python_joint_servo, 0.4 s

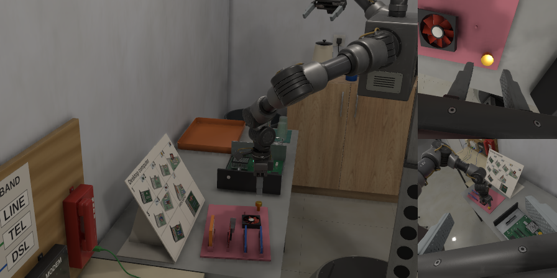R joints 123 30 -67 142 -51 -2 -27, 330 26 668, 26 83 -50, 95 -30 -1, 110. L joints 74 62 -115 102 -53 -15 -32, 393 445 99, 0 0 -100, 36 -93 0, 42. Torso joints 860. Base. Camera -127 1975 893, 40 -85 -35, -90 -43 1
right.servo_j([2.154, 0.528, -1.170, 2.477, -0.897, -0.035, -0.470])
right.gripper.move(0.110)
left.servo_j([1.293, 1.075, -2.011, 1.789, -0.918, -0.264, -0.552])
left.gripper.move(0.042)
torso.move(0.860)
base.move(0.000, 0.000, 0.000)

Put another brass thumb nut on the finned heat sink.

right.servo_j([2.155, 0.526, -1.170, 2.477, -0.898, -0.036, -0.468])
left.servo_j([1.272, 1.066, -2.013, 1.770, -0.896, -0.269, -0.568])
